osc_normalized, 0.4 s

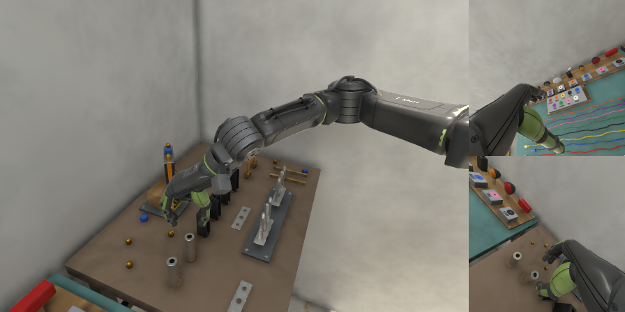R 546 -265 130, 0 0 -100, 100 2 0, 45, tips 15 16 124, 24 74 125, 6 78 125, -10 40 66, -22 39 60. L 512 320 382, 0 0 -100, -100 0 0, 96, tips 15 12 123, 21 -106 124, 4 -106 125, -13 -107 122, -28 -104 102. Base. Camera 401 137 547, 11 -85 -52, -99 -14 3

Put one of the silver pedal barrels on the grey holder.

[0.001, -0.005, -0.153, 0.000, 0.000, 0.000, 0.23, 0.000, 0.009, -0.003, -0.001, -0.018, -0.003, 0.000, -0.015, -0.003, 0.000, 0.000, 0.000, 0.000, 0.000, 0.000, 0.000, 0.000, 0.000, 0.000, 0.000, 0.000, -1.00, 0.000, 0.000, 0.000, 0.000, 0.000, 0.000, 0.000, 0.000, 0.000, 0.000, 0.000, 0.000, 0.000, 0.000, 0.000, 0.000, 0.000, 0.000]
